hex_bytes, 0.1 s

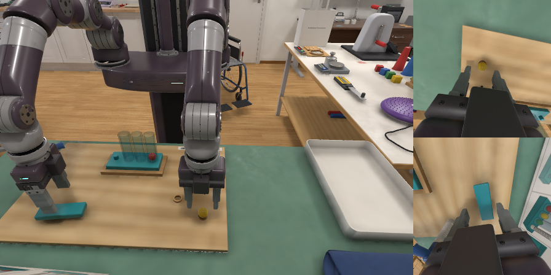R -357 438 373, 0 100 1, 9 1 -100, 65. L -8 447 363, 0 100 1, -100 0 4, 51. Base. Camera 1355, 0 58 81, 100 0 0

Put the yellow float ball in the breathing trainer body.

8008008008008008004F67FF7FF86C80080080075D800800800
